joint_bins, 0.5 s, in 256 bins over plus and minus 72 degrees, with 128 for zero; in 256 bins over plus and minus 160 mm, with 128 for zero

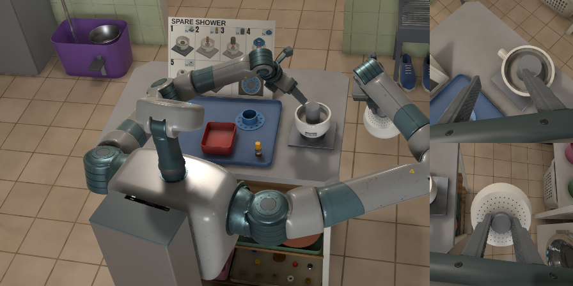R joints 95 57 -80 108 -109 88 -137, 684 -372 241, 47 -10 -88, 7 -99 15, 37. L joints 76 11 -66 89 -128 87 43, 745 -59 172, 48 -22 -85, -42 -91 0, 78. Torso joints 655. Base. Camera -765 -624 1537, 62 37 -70, 42 -90 -11

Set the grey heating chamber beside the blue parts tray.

128 128 128 128 128 128 128 54 130 118 126 118 128 124 125 155 128 128 128 128
